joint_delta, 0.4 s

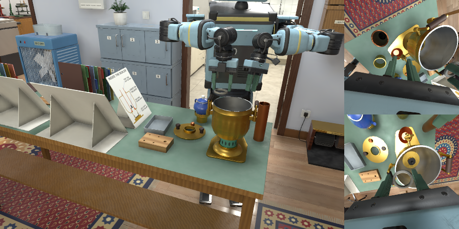R joints 109 23 -92 79 97 -91 70, 526 -109 1089, 0 2 -100, 23 97 2, 54. L joints 102 23 -88 107 79 -83 -60, 446 27 1060, 23 -14 -96, 55 -80 24, 26. Torso joints 503. Base. Camera 1571 -201 1458, -89 -10 -44, -11 99 0

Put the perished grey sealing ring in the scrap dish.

R504669479653497514492494 L505350515265591416729500 B500500500
